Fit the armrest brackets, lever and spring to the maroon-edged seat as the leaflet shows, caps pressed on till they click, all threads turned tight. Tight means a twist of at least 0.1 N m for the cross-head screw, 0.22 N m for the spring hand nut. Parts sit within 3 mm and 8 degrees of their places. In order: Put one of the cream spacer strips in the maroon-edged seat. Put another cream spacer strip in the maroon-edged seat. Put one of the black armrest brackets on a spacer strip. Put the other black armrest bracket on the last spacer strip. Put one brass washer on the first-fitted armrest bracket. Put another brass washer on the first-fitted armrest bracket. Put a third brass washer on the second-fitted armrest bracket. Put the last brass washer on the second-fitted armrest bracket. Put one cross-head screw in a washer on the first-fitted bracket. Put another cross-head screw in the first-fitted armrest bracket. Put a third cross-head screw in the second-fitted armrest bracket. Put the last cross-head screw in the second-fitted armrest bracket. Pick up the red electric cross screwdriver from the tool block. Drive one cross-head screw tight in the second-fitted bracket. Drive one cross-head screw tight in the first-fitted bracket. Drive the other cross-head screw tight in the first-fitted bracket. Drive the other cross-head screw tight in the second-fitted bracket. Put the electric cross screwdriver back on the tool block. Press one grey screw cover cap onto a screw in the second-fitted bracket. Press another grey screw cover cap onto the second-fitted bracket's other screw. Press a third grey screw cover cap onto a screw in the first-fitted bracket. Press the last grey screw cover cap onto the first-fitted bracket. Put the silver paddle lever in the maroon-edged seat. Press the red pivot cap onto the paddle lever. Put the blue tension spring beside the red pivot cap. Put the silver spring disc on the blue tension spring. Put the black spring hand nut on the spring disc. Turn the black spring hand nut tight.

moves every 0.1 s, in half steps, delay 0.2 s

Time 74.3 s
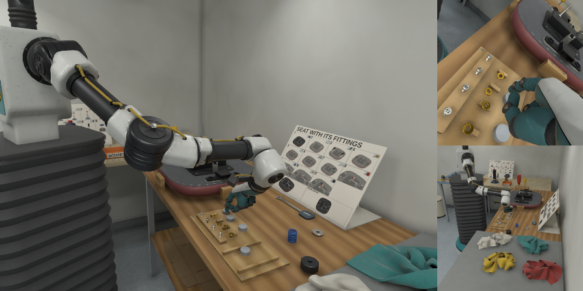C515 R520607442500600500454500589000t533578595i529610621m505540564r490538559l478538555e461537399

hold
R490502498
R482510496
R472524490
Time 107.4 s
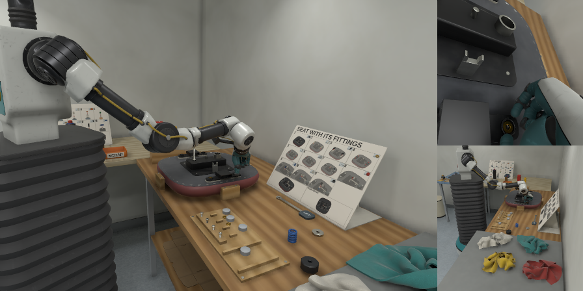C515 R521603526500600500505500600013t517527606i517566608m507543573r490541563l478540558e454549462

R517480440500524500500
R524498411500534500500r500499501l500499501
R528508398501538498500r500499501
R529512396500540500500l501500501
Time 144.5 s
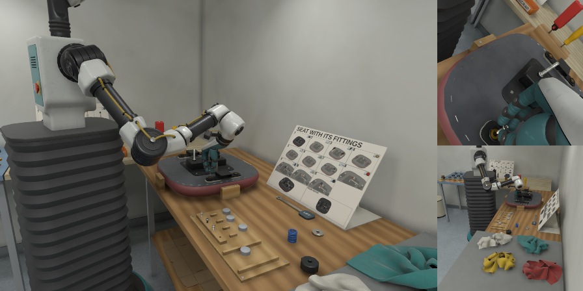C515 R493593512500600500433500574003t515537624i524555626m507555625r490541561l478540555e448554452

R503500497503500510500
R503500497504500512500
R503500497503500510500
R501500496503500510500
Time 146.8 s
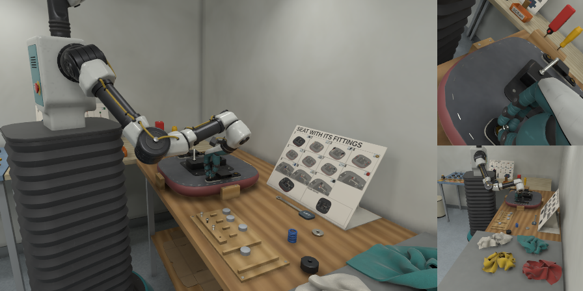C515 R494598512489599504434490574003t515537624i524555626m507555625r490541561l478540555e449554456

hold
Rt500502500i500498500m500499500
R497498501t500499500i500499500m500499500
Rt500498500i500502500m500502500
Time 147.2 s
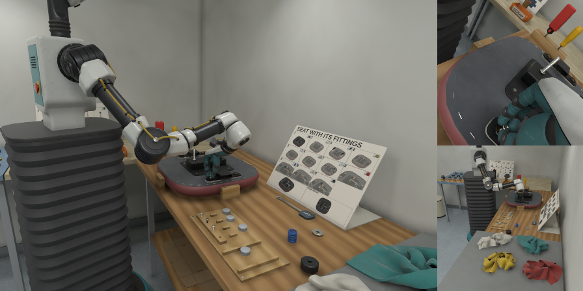C515 R494598512490599504434490574003t515537624i524555626m507555625r490541561l478540555e449554456

Rt500496500i500505500m500505500
Rt500493500i500513501m500509500r500500501l500500501
Rt500495500i500509499r500500502l500500502
Ri499504499
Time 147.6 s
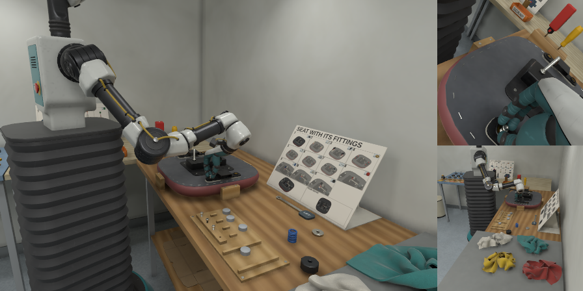C515 R494598512490599504434490574010t515533624i524558626m507559625r490541561l478540556e449554456

Rr500500502
R498488499r500500502l500500501
R498474499r500500502
R499470478498498499500r500500502
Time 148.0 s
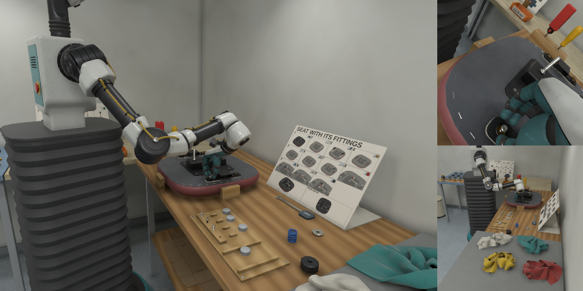C515 R494598512489599504434490574020t515529624i523565626m507564625r490541564l478540557e449554456

R503478444499494497500
R507492411499490496500l501499502
R508504396499488496500
R509512393499488496500l500499501
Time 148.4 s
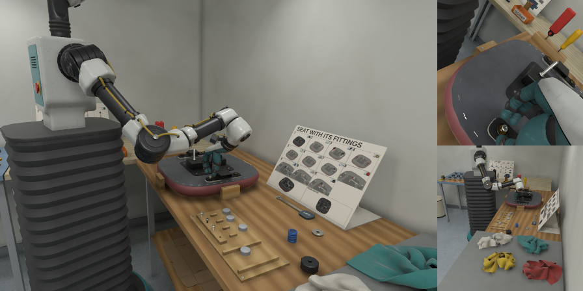C515 R495594504491600502431492572020t515529624i523565626m507564625r490541566l478540558e450549446

R509514393499488496500
R509514393498488495500
R509514393498488495500l501500500
R508512395498488495500
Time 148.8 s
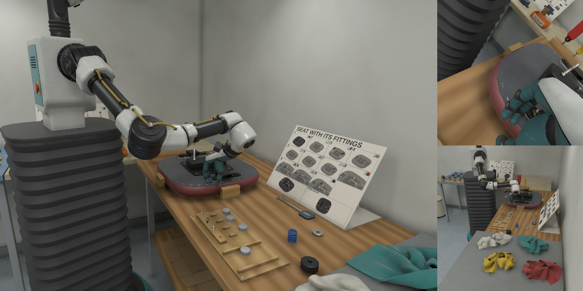C515 R497597482494600502425494566020t515529624i523565626m507564625r490541566l478539560e450539432

R509512393499488496500
R508512395499488496500
R509514397499488496500
R505510415498490495500
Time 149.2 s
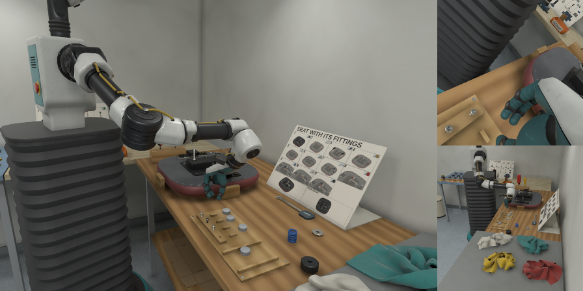C515 R499600460497600501420497560020t515529624i523565626m507564625r490541566l479539560e450530424

R503506439
R501500467498496499500
R498498487
hold
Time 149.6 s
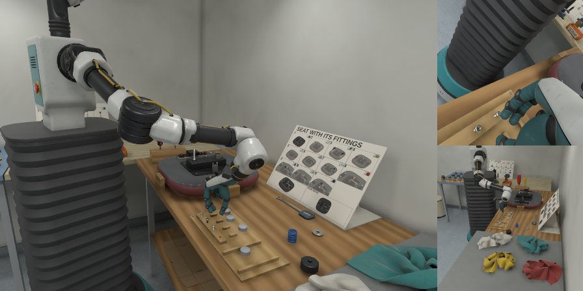C515 R501603444500600500417500555020t515529624i523565626m507564625r490541566l479539560e450528423

hold
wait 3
R497496503
hold
hold
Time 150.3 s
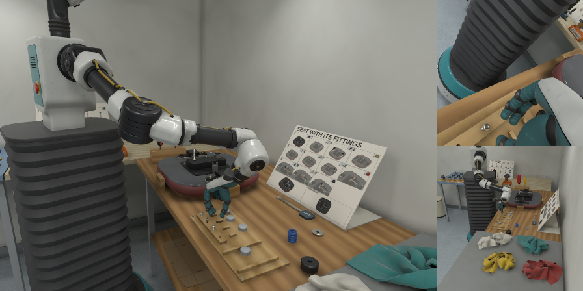C515 R501603443499600500416500554020t515529624i523565626m507564625r490541566l479539560e450528423

hold
R491504495
R483516488501500498500
R482528485
R486532491
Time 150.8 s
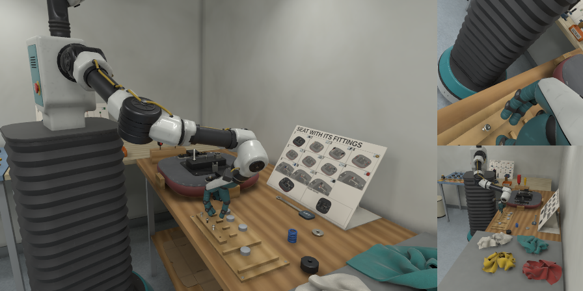C515 R500605442500600500416500554020t515529624i523565626m507564625r490541566l479539560e449528422

R492530497
R496524501
R497512501
hold
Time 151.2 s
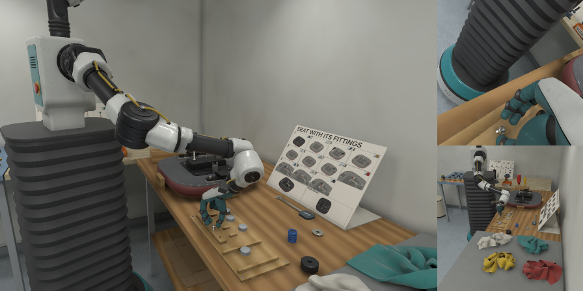C515 R498611440500600500416500554020t515529624i523565626m507564625r490541566l479539560e448532424

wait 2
Rt500505500i500495500m500495500
hold
Rt500505500i500494500m500495500
Rt500504500i500494500m500495500
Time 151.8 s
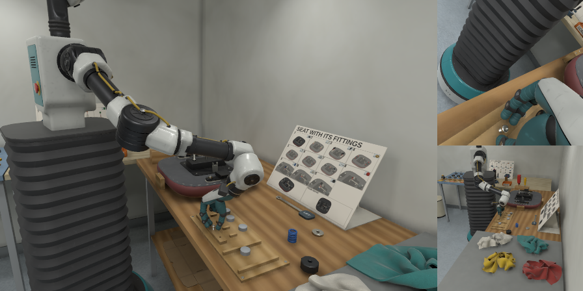C515 R498612440500600500416500554015t515532624i523562626m507562625r490541566l479539560e448533425

Rt500504500i500494500m500495500
Rt500504500i500494500m500495500
Rt500500499i500498499m500495500
Rt500504499i500497499m500499499
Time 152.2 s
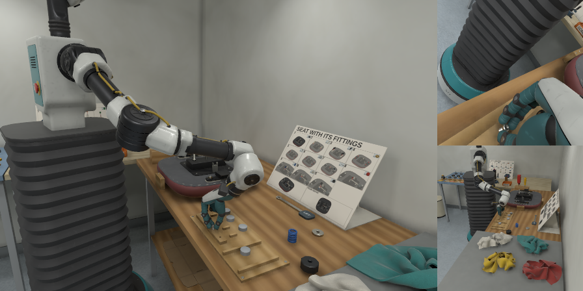C515 R498612440500600500416500554005t515536625i524556626m507556626r490541566l479539560e448533425

Rt501506498r500500498l500500498
Rt501507498i500497499m499500499r500500497
R497488501l500500497
R497476503m500497499r500500497
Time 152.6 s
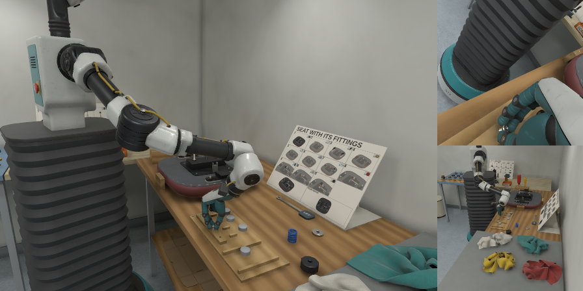C515 R498612440500600500416500554004t515536624i524555626m507555625r490541565l479539559e448533425

R499462515500502500500
R506456536500506500500t500503500i499497499l500501498
R513456564500512500500
R521462590500516500500
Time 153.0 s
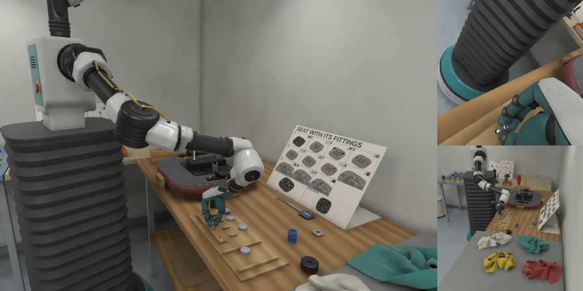C515 R499607442500600500417500555002t515537624i525554626m507555625r491541562l479539556e449528422

R524468604500518500500
R525470609500518500500
R525472609500520500500t501505498i499498499
R525472609500520500500
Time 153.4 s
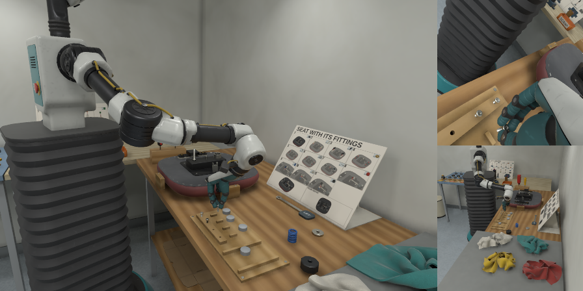C515 R503601460500600500423500564002t515537625i524553625m507554625r491541561l479540555e451533428

R526472611501520498500
R526470611501518498500
R525470609500518500500
R525472609500520500500
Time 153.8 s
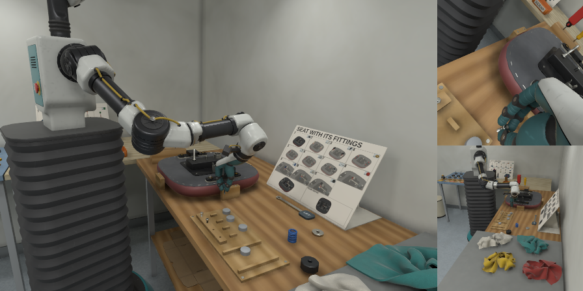C515 R509595482500600500433500574002t516537624i524554625m507555625r491541561l479540555e455542442

R525472609501520498500
R525472609501518498500
R524480604500518500500
R521498601500518500500
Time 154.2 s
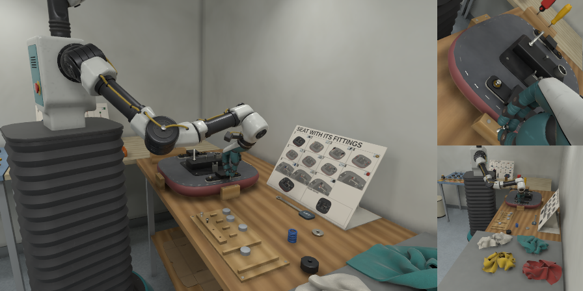C515 R515590505500600500444500583002t516537624i524554625m507555625r491541561l479540555e458546461

R516512585501516498500
R511520557499510497500
R505516527
R501506509501502498500
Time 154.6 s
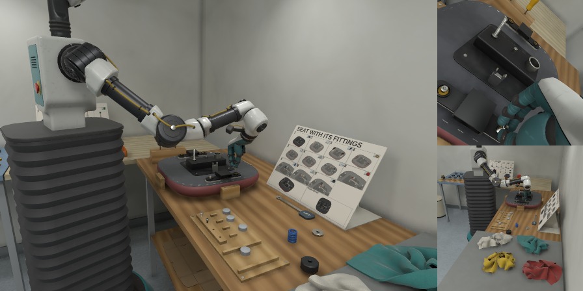C515 R520591524499600500454500589002t516537624i524554625m507555625r491541561l479540555e460546479

hold
R496496499
hold
R496498501
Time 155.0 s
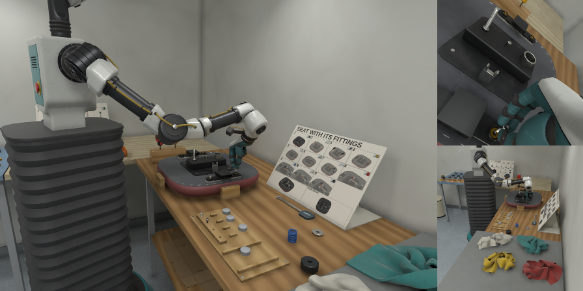C515 R520593526500600500455500589002t516537624i524554625m507555625r491541561l479540555e460546480

R497502497
R498504495t499504499r499501499
R497504497
R497504501
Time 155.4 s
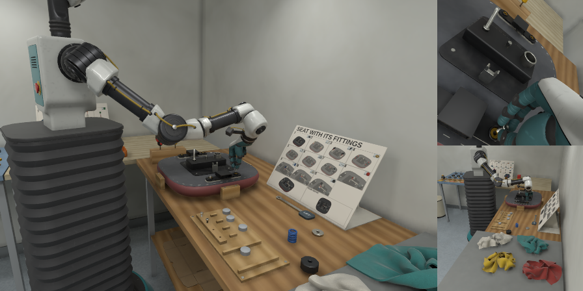C515 R520594526500600500455500589002t516537624i524554625m507555625r490541561l479540555e460546480

R497504503
R499502504
hold
R497500501
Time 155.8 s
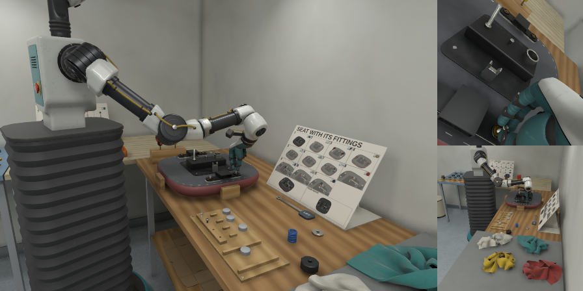C515 R520595526500600500455500589003t515537624i524554625m507555625r490541560l478540555e460546481

R497500501
R497500501
R497498501
hold
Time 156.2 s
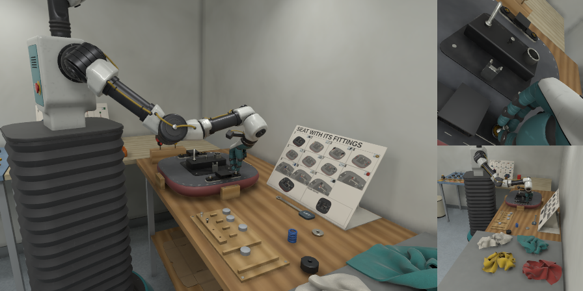C515 R521596526500600500455500589003t515537624i524554625m507555625r490541560l478540555e460546481

hold
R496496499t501505499
hold
R496498499
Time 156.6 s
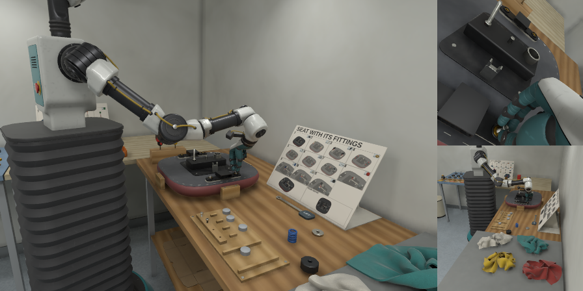C515 R521596526500600500455500589003t515537624i524554625m507555625r490541560l478540555e460546481

R496502501
R496504501
R496506499
hold
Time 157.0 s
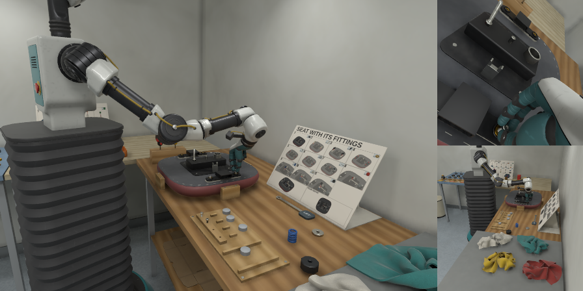C515 R520597526500600500455500589002t515537625i524554625m507555625r490541560l478540555e460546481

hold
R497496501
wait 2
Rt500504499i499498500m500498499
Rt500501500i500499500m500499500
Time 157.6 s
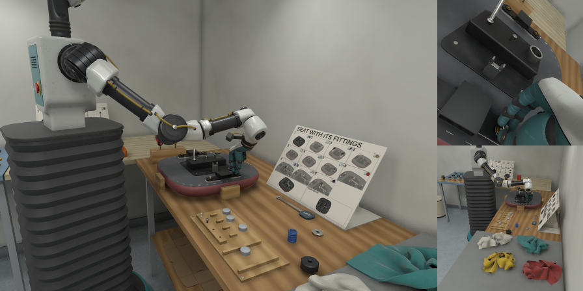C515 R520598526500600500455500589002t515537625i524554625m507555625r490541560l478540555e459546481

Rt500499500i500501500m500501500
Rt500497500i500503500m500503500
Rt500495500i500506500m500505500
Rt500492500i500510500m500510500r500500502l500500502
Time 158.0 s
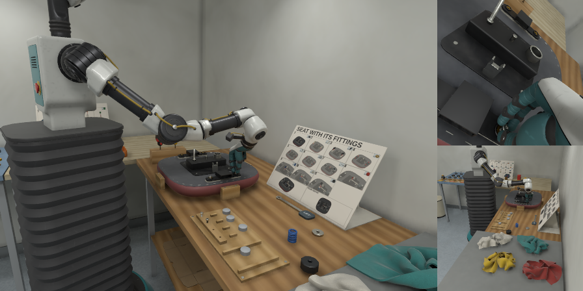C515 R520598526500600500455500589006t515535625i524555626m507556625r490541560l478540555e460546481

Rt500495500i500507500m500507500
Rr500500502
Rr500500502l500500502
Rt500501500r500500502
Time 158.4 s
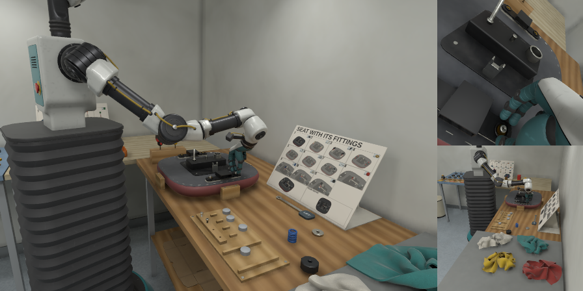C515 R521598526500600500455500589021t515529625i524564626m507565625r490541563l478540557e460546481

R496494499r500500502
R496482499
R496470494r500499501l501499501
R486464467500494500500r500499501
R475466434500486500500
R467480409500480500500l500500501
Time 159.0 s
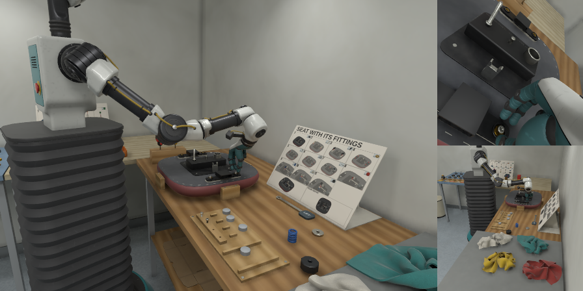C515 R520594525500600500454500589020t515530625i524564626m507565625r490541565l478540559e459547478

R464494400500480500500
R464508400499480502500
R464514400499478502500
R463518402499478502500
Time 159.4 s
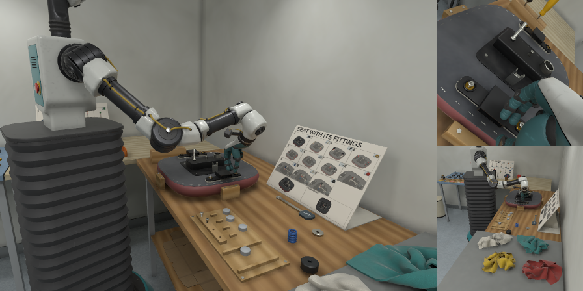C515 R514592507501600500443501582020t515530625i524564626m507565625r490540566l478539560e457547458

R464518400500480500500
R466518400502480501500
R466516400500480500500
R465516402499480502500
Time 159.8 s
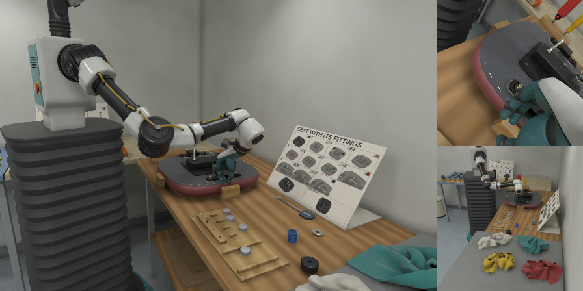C515 R507596486501600499432501573020t515530625i524564626m507565625r490540566l478539560e453542439

R464516400499478502500
R465518402500480500500
R470516413500482500500
R477510434500486500500
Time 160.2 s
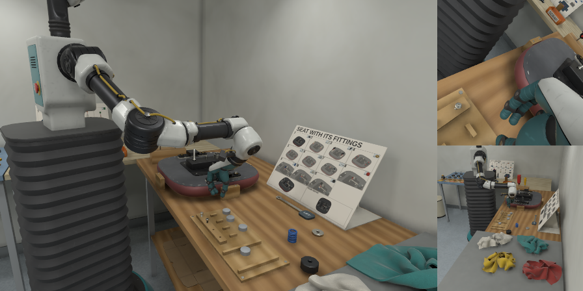C515 R500600466500600500421500562020t515530625i524564626m507565625r490540566l478539560e449532425

R484504456499490502500
R490500480
hold
hold
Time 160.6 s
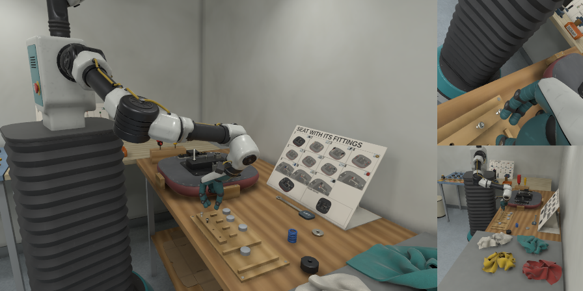C515 R496603454500600500416500555020t515530625i524564626m507565625r490540566l478539560e449526420

hold
R489506494
R483516488
R482526485
R487532489
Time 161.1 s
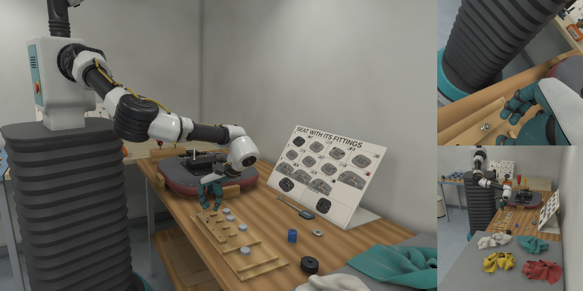C515 R495604452500600500416500555020t515530625i524564626m507565625r490540566l478539560e448526419

R491532495
R496524501
R499512502
R499502502
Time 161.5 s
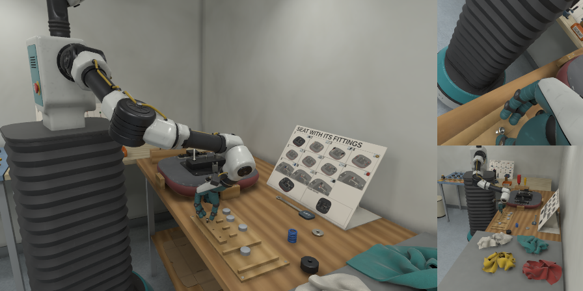C515 R493611450500600500416500555020t515530625i524564626m507565625r490540566l478539560e446531421

hold
hold
Rt500506500i500494500m500495500
hold
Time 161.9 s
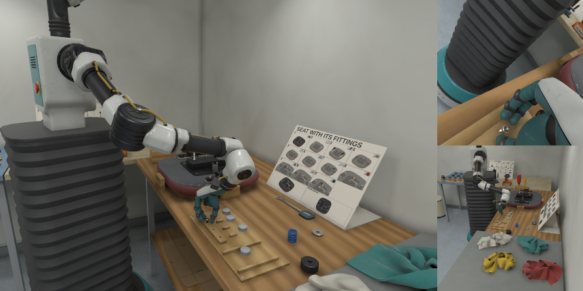C515 R493612450500600500416500555020t515530625i524564626m507565625r490540566l478539560e446532422

Rt500506500i499493500m500495500
Rt500506500i499493500m500494500
Rt500506500i500493500m500495500
Rt500501499i500496499m500494499
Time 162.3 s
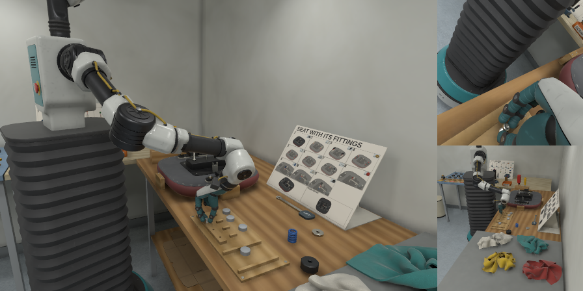C515 R493612450500600500416500555006t515536625i524557626m507558626r490540566l478539560e446532422

Rt500506498i499496498m499498499l501500499
Rt501507497r500500498l501500498
R497490501r500500497l501500497
R497476501t501506498r500500497
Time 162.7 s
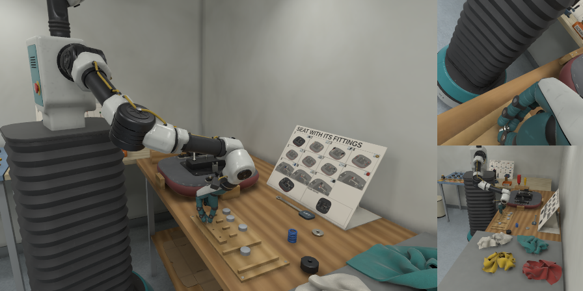C515 R493612450500600500416500555003t515537625i524553626m506556626r490540565l479539559e446532422

R502462518501502498500t500505499m500497498r500501497l500500498
R508454541501508498500
R515454569500514500500
R522458591500520500500
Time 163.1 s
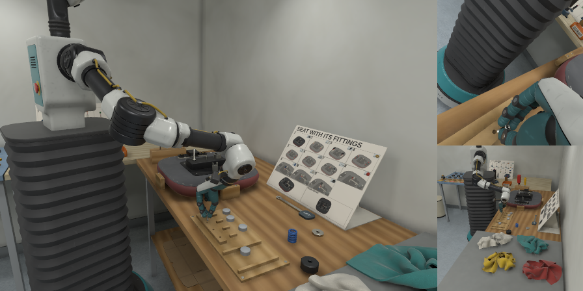C515 R494607454500600500417500556002t515538625i524553625m506557625r490541561l479540556e447527420

R525464602500522500500
R526464605500522500500
R528464606500522500500
R526466605500522500500
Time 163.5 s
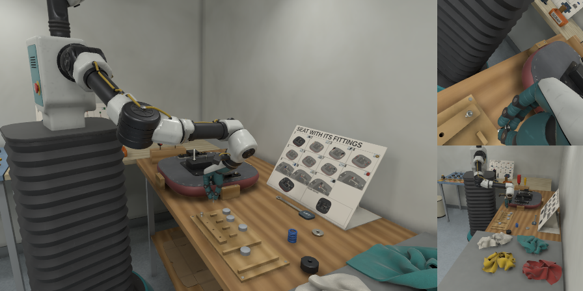C515 R499599473500600500427500568002t515538625i524553625m506557625r490541561l479539556e450534427

R523466606500522500500
R521464606501522498500
R513464607501518498500
R494464606501512498500
